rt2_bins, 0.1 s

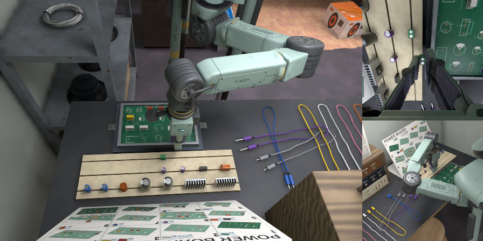R 671 -26 70, 0 0 -100, -97 -25 0, 11. Base. Camera 1051 11 694, -59 -5 -81, -18 98 6

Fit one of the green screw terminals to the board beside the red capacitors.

0 117 114 129 128 128 128 255 128 128 128
